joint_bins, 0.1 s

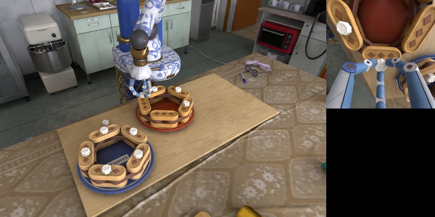R joints -4 29 -50 116 29 48 -15, 380 -243 152, 0 -1 -100, 67 -74 0, 26, tips 0 -21 147, 18 11 146, -19 11 147. Torso joints 512. Base. Camera 1100 -638 706, -64 45 -62, 58 81 -1

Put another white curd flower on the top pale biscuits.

129 130 130 130 130 125 127 20 128 128 128 128 128 128 128 128 128 128 128 128 128
